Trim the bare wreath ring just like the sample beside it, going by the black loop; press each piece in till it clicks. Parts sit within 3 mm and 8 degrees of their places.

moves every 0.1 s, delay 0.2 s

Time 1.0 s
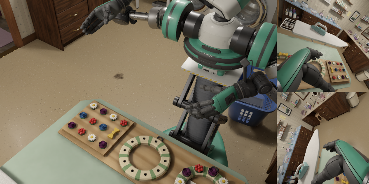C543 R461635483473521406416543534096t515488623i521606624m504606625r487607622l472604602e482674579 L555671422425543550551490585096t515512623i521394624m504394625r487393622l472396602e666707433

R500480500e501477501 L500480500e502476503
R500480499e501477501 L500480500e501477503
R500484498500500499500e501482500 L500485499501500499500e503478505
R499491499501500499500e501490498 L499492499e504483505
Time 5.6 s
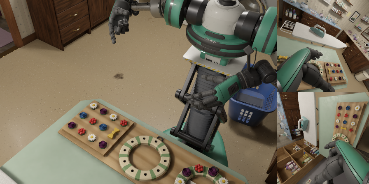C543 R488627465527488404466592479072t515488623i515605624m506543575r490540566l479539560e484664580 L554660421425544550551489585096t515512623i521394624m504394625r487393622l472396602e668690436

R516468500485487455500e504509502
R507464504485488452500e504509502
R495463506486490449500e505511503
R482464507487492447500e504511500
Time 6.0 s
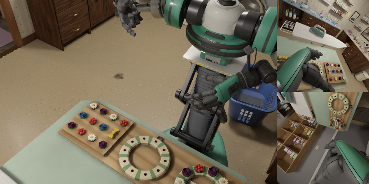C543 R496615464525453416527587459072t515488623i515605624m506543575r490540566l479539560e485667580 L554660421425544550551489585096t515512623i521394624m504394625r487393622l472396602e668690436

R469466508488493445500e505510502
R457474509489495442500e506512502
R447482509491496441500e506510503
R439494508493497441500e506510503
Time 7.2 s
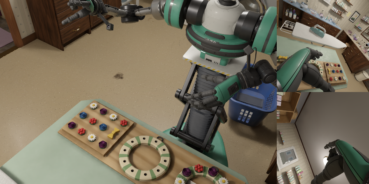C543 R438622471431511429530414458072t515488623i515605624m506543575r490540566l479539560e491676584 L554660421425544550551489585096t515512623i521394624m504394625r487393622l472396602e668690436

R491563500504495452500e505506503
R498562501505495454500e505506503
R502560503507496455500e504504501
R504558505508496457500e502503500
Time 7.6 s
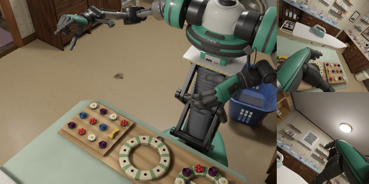C543 R433650471460555427470416454072t515488623i515605624m506543575r490540566l479539560e494679585 L554660421425544550551489585096t515512623i521394624m504394625r487393622l472396602e668690436

R506555507509497459500e501502499
R510549508509496462500e500503498
R513539508508496466500e500501498
R515532507507496471500e500502498
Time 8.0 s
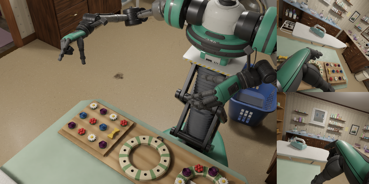C543 R436672473497573432435447446072t515488623i515605624m506543575r490540566l479539560e495681585 L554660421425544550551489585096t515512623i521394624m504394625r487393622l472396602e668690436

R515524507505496475500e499500499
R513518507504496479500e499500499
R511513506504497484500e499500499
R509508504503498489500
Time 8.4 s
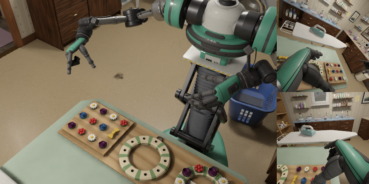C543 R444686477536571440422487438072t515488623i515605624m506543575r490540566l479539560e495682584 L554660421425544550551489585096t515512623i521394624m504394625r487393622l472396602e668690436

R506506502502498493500
hold
hold
hold
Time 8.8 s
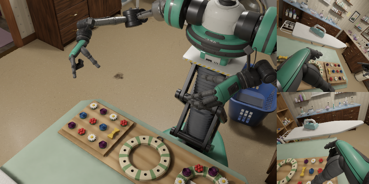C543 R448689478547567443423500436072t515488623i515605624m506543575r490540566l479539560e495682584 L554660421425544550551489585096t515512623i521394624m504394625r487393622l472396602e668690436

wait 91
R504505499500502500500t500503501i500491502
R507511498500505500500t500509502i500486502
R512519496501508500500t500511501i500484501
R515524495501510500500t500512500i500488500 L501500500
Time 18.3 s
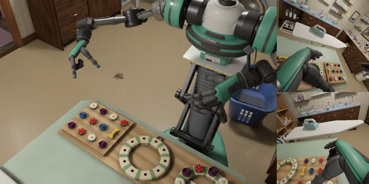C543 R448690478547568443423500436070t515488623i515604624m506543575r490540566l479539560e496682584 L554660421425544550551489585096t515512623i521394624m504394625r487393622l472396602e668690436

R518530493502512500500t500510500i500489500
R520533492502513500500t500511500i500495500
R521534492502513500500t500512500i500495500
R521534492501513500500t500503500i500496500
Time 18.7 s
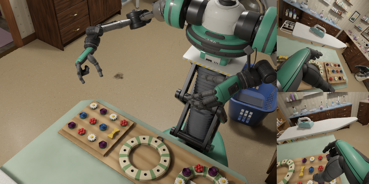C543 R453699476539569438415501447047t515502624i515585625m506543575r490540566l479539560e501687588 L554660421425544550551489585096t515512623i521394624m504394625r487393622l472396602e668690436

R520534492501513500500t501516499i502481498m500500497r500500498l500501498
R520534492502514501500t500502500i500498500m500500499r499500500l500501500
R520534492502514501500t500511499i500492499r500500499l500501500
R521534492502514500500t499496500i498509501m500500502r500500501l500500501
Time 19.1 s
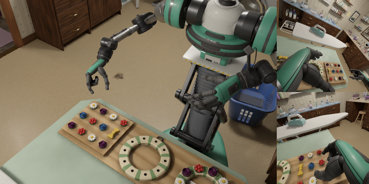C543 R461713473527570433407502464032t515513625i516576625m506543574r490540566l479539559e510694588 L554660421425544550551489585096t515512623i521394624m504394625r487393622l472396602e668690436

R521534492502513500500i499506500m500500501
R520533492502513501500
R518530492502512501500
R515526493502510500500e532515483
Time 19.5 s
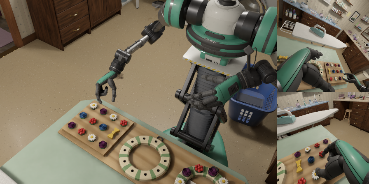C543 R469727469513571431401502483029t515517624i515577626m506543574r490540566l478539559e525707582 L554660421425544550551489585096t515512623i521394624m504394625r487393622l472396602e668690436

R511519496501507500500e522509488
R507512498501505500500e515505492
R504506499e509503496
Re503501498
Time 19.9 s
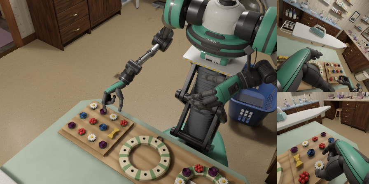C543 R475737466503573431400501497032t515514624i515580625m506543574r490540566l478539560e538713575 L555660421425544550551489585096t515512623i521394624m504394625r487393622l472396602e668690436

hold
hold
hold
R499507496500501501500t500506500i500495500
R498514492
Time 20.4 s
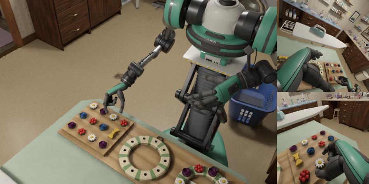C543 R476738466501573432400501499032t515514624i515580625m506543574r490540566l478539560e540714574 L554660421425544550551489585096t515512623i521394624m504394625r487393622l472396602e668690436

R499516492t500506500i500495500
R499511496t500504500i500495500
R499506499t500504500i500495500
Rt500504500i500495500
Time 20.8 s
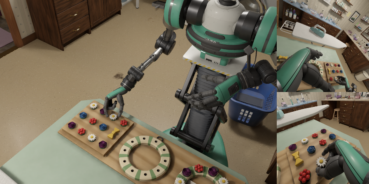C543 R475743464500573432400500500023t515520624i515575625m506543574r490540566l478539560e541715571 L554660421425544550551489585096t515512623i521394624m504394625r487393622l472396602e668690436

R500500500t500504500i500495500
Rt500501500i500498500
Rt501505499i501494499m500500499r500500499
Rt501511497i502489497m500500497r500500497l501500497
Rt501516496i502485496
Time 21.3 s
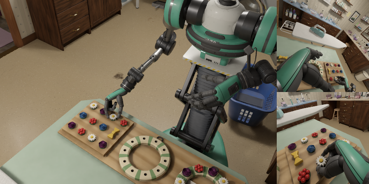C543 R475744464500573432400500500018t515523625i515571626m506543574r490540566l478539560e541716570 L554660421425544550551489585096t515512623i521394624m504394625r487393622l472396602e668690436

Rm500500497r500500497
Rt501515496i502485496m500500497r500500497l501500498
R500494500m500500497l501500498
R500484500m500500497r500500497l500500498
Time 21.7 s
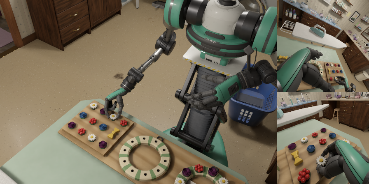C543 R475744464500573432400500500015t515526624i516568625m506543571r490540563l479539557e541716570 L554660421425544550551489585096t515512623i521394624m504394625r487393622l472396602e668690436

R504475495m500500497r500500497l500500498e493500498
R511471485500499500500
R519475472t501513497i501487497m500500497r500501498l500501498
R527485461e497507470
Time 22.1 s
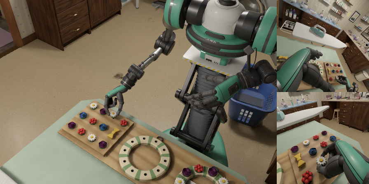C543 R476738462500573432400500500013t515527624i516567625m506543567r490540559l479539554e540715570 L554660421425544550551489585096t515512623i521394624m504394625r487393622l472396602e668690436

R532495455500499500500e492505469
R533499453m500501498r500501498l500501499e485502470
R533499454500498500500e483501467
R532499454e485499465
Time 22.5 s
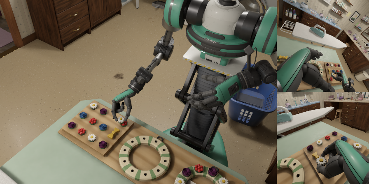C543 R485732449501573432400500499013t516527624i516567625m506543564r490541558l479540552e538718560 L555660421425544550551489585096t515512623i521394624m504394625r487393622l472396602e668690436

R533500454m500501499r499502499l500501499e483497463
R533499453500499499500e479493460
R532500454e477490459
R532499454500498499500e479486456
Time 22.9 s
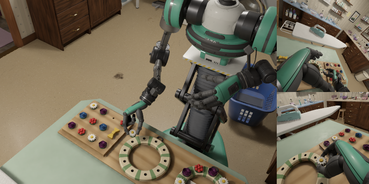C543 R500732428501573432400500498013t516527624i516567625m506545563r490542556l478542551e532718546 L554660421425544550551489585096t515512623i521394624m504394625r487393622l472396602e668690436

R533499455e483483454
R533499455e489481452
R530499458500499500500e501483455
R526499463e512487462
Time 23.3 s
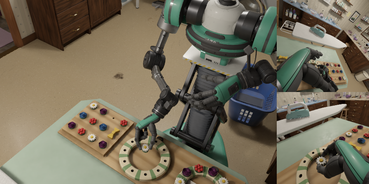C543 R513732409503573432400501497013t516527624i516567625m506545562r490543556l478542551e524712528 L554660421425544550551489585096t515512623i521394624m504394625r487393622l472396602e668690436

R521501471
R515503481500499500500
R508503490
R503502496
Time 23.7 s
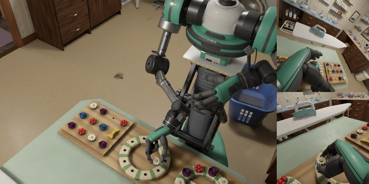C543 R522733395503573432400500496013t516527624i516567625m506545562r490543556l478542551e526707512 L555660421425544550551489585096t515512623i521394624m504394625r487393622l472396602e668690436

hold
hold
hold
R501505502
R502509502
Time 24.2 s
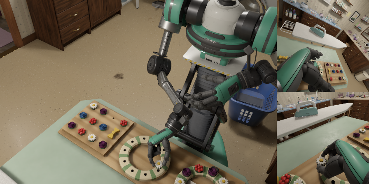C543 R524733393503573432400500495013t516527624i516567625m506545562r490543556l478542551e528706510 L554660421425544550551489585096t515512623i521394624m504394625r487393622l472396602e668690436

R501511502
R500509500
R500508500
R500507500
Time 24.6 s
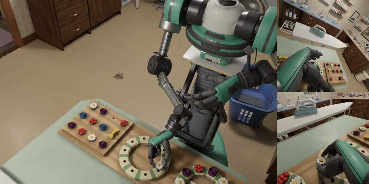C543 R524737394503573432400500495013t516527624i516567625m506545562r490543556l478542551e529706510 L554660421425544550551489585096t515512623i521394624m504394625r487393622l472396602e668690436

R500505500
R500505500
R500505500
R500505500
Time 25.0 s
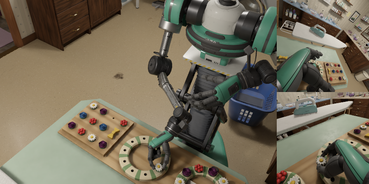C543 R524739393503573432400500495013t516527624i516567625m506545562r490543556l478542551e529707511 L554660421425544550551489585096t515512623i521394624m504394625r487393622l472396602e668690436

hold
hold
hold
R500500501t502521494i503479493m500500501
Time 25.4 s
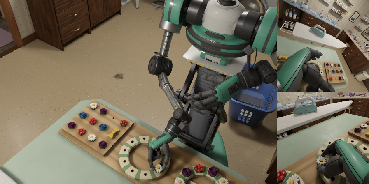C543 R524741393503573432400500495013t516527624i516567625m506545562r490543556l478542551e530707511 L554660421425544550551489585096t515512623i521394624m504394625r487393622l472396602e668690436

R500501501t503528490i504473489
R500503500t503528489i504472488
R500505500t503530489i506470488
R500506500
R500508501t507529489i496470487
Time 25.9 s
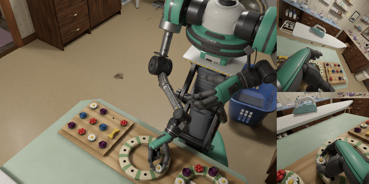C543 R524742394503573432400500495012t516529624i518566625m506545563r490543556l478542551e530707511 L554660421425544550551489585096t515512623i521394624m504394625r487393622l472396602e668690436

R500510502
R501511502
R501511502
Rt500531488i504469487m500500499
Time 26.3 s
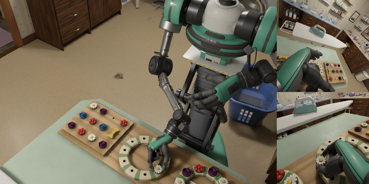C543 R524743394503572431400500495013t518528624i516567625m506545563r490543556l478542551e530707511 L554660421425544550551489585096t515512623i521394624m504394625r487393622l472396602e668690436

hold
R501509501502500499500
hold
hold
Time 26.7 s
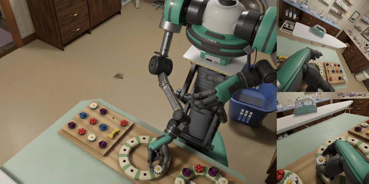C543 R524743394503572430400499495014t518527624i515568625m506545562r490543556l478542551e530707511 L555660421425544550551489585096t515512623i521394624m504394625r487393622l472396602e668690436

R501508501t500517495i503483495
R501506501t500501500i500499500
R501505501t500499500i500501500
R501502501e497499500
R501501501t499499500i499501500
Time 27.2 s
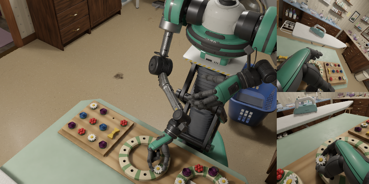C543 R524743394503572431400499495017t518526624i516570625m506545562r490543556l478542551e530707511 L555660421425544550551489585096t515512623i521394624m504394625r487393622l472396602e668690436

R500499501t500498500i500501500
R500495501t498490500i499507500m500499504r500499504l501498502
R500489501t498489500i500511500m500498507l500499503
R497481505500499500500t498492500i500509500m500499508r500498507l501498506
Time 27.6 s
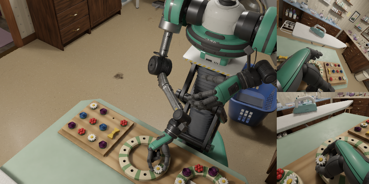C543 R524743394503573432400500495020t518524625i515572625m506545562r490543556l478542551e529707511 L554660421425544550551489585096t515512623i521394624m504394625r487393622l472396602e668690436

R492478512500498500500i500502500m500499507l500499504
R484483525500496500500i500498500m500500505r500501503
R477491537500495500500t499500500r500500502l500500502e472508539
R473497543500495500500r500500502e469506546
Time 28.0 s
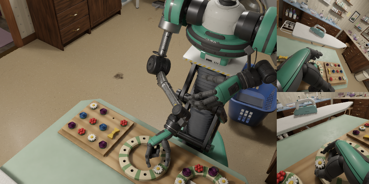C543 R523737396504573432400500494033t516514625i515582625m506543571r490541562l478540556e527707513 L555660421425544550551489585096t515512623i521394624m504394625r487393622l472396602e668690436

R472499544500495500500m500500501r500499503e471502548
R473500543500495500500r500500501l501500501e473498549
R473500543500495500500r500499501e473494549
R473500543500495500500e474490549
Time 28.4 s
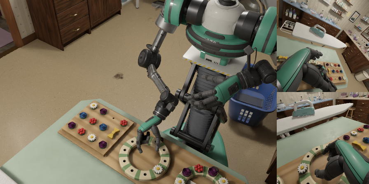C543 R513735412509573433401500487032t515514625i515580625m506543574r490541565l478540558e516710530 L554660421425544550551489585096t515512623i521394624m504394625r487393622l472396602e668690436

R473500544500495500500l500499501e474485550
R473500544500495500500e475479550
R473500543500495500500e476474549
R472500543500495500500e478468547
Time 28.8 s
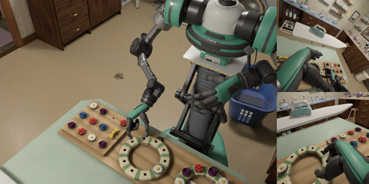C543 R503735430514573433402500480032t515514625i515580625m506543574r490540566l479539559e506706551 L555660421425544550551489585096t515512623i521394624m504394625r487393622l472396602e668690436

R473501543500495500500e479463545
R476501538500496500500e482462538
R481503532500496500500
R487506521
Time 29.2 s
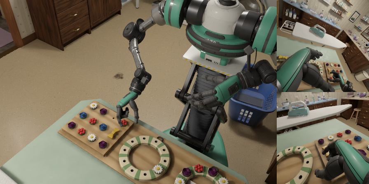C543 R492735448518573435404500473032t515514625i515580625m506543574r490540566l478539560e497694570 L554660421425544550551489585096t515512623i521394624m504394625r487393622l472396602e668690436

R492509512500498500500
R496506505
hold
hold
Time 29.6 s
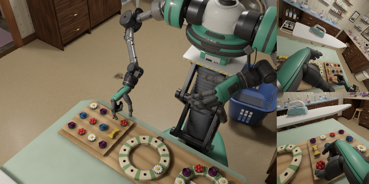C543 R487737457521573435405500469032t515514625i515580625m506543574r490540566l478539560e493684579 L554660421425544550551489585096t515512623i521394624m504394625r487393622l472396602e668690436

hold
R502508496t500505500i500495500
R504516492501500499500
R504518492t500505500i500495500
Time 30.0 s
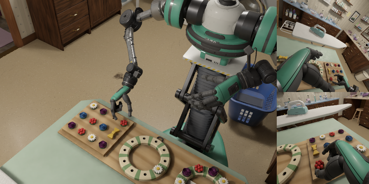C543 R486738458521573435405500469032t515514625i515580625m506543574r490540566l478539560e493684579 L554660421425544550551489585096t515512623i521394624m504394625r487393622l472396602e668690436

R502513495t500504500i500495500
R501508498t500504500i500495500
Rt500504500i500495500
Rt500505500i500494500
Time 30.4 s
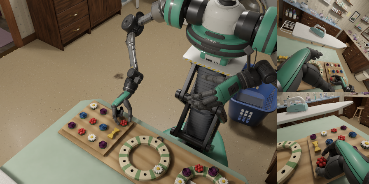C543 R487744455522574436405501469023t515520625i515573626m506543574r490540566l478539560e496689576 L554660421425544550551489585096t515512623i521394624m504394625r487393622l472396602e668690436

Rt500505500i500494500
Rt500503499i500496499
Rt500510497i501490497m500500498r500501498l501501498
Rt501516495i502485495m500500497r500500497
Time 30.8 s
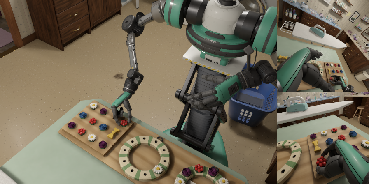C543 R487744455522574436405501469018t515523625i515569626m506543574r490540566l478539560e496690576 L554660421425544550551489585096t515512623i521394624m504394625r487393622l472396602e668690436

Rt501518495i502483495m500500497l501501497
Rm500500497r500500497
R500495500m500500497r500500497l500500498
R500486500m500500497r500500497l500500498
